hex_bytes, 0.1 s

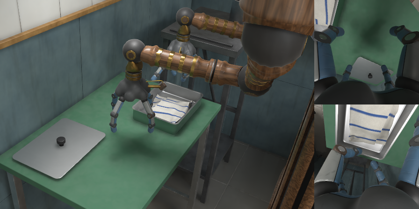R 159 788 1476, 0 100 -1, -57 1 82, 45, tips 0 -32 179, 146 0 158, 0 32 179, -146 0 157. L -39 799 1122, 1 100 -1, 75 -1 -66, 170, tips 0 96 179, 93 0 179, 0 -94 179, -95 0 179. Base. Camera 926, 4 54 84, 100 -7 0

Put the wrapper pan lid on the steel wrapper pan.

83E8EA7F37F480A8D2C4280080080080080080080080080080080080071574081D8008008003568007E38017D88007FF8008347FF825800800800800800
